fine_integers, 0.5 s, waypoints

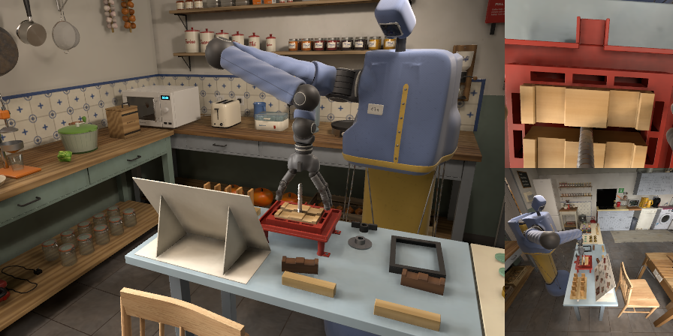R 579 -152 974, -1 0 -100, -18 98 0, 152, tips 0 -92 176, 15 91 178, -15 91 178. Base. Camera 1665 417 1520, -76 -55 -33, -58 81 -3
57947,-15218,97424,2851,-31222,-34,15230,0,-9166,17645,1517,9081,17805,-1517,9109,17790,0,0,0

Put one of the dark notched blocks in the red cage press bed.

63395,-12392,98944,3743,-31114,-72,13628,0,-8259,17680,1517,7764,17848,-1517,7735,17836,-1,2,0
